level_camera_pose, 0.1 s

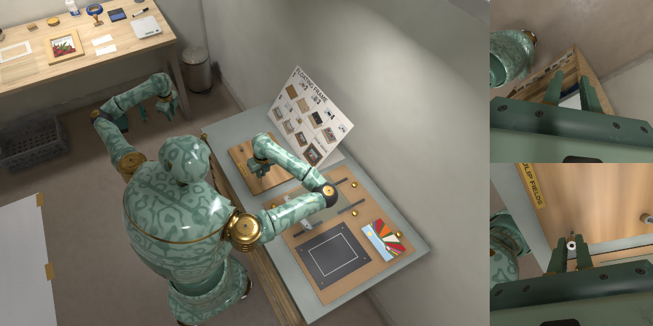R 44 1118 668, -1 100 -2, 90 1 44, 15. L -374 1076 974, 1 100 1, 36 -1 93, 28. Base. Camera 1201, -2 84 55, 100 2 0
R511779417499600498590501544015 L406769493501600501536499593028 B500500500

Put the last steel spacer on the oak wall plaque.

R511780417499600498590501544000
